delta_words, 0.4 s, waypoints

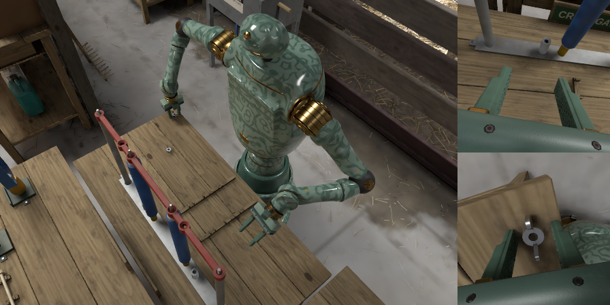R -284 1430 1299, 2 100 0, 83 -1 56, 42. L 73 1217 516, -67 62 -42, -53 0 85, 54. Base. Camera 1443, 0 81 59, 100 -1 0

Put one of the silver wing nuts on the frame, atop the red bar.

R tipaway 0 close 40 L right 0 B500500500
